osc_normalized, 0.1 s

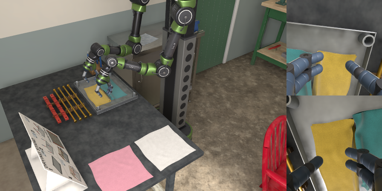R 547 -158 902, 0 0 -100, -99 15 0, 37, tips 0 -28 146, 12 26 147, -12 26 147. L 550 41 901, -1 0 -100, 100 0 -1, 37, tips 0 28 146, 12 -26 147, -12 -26 147. Base. Camera 1121 1298 1918, -46 -65 -61, -82 58 0

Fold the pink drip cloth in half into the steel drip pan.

[0.109, 0.051, -0.009, 0.001, 0.000, 0.011, 0.42, 0.000, 0.000, 0.000, 0.000, 0.000, 0.000, 0.000, 0.000, 0.000, 0.115, 0.048, -0.006, 0.000, 0.000, 0.000, 0.42, 0.000, 0.000, 0.000, 0.000, 0.000, 0.000, 0.000, 0.000, 0.000, 0.000, 0.000, 0.000]
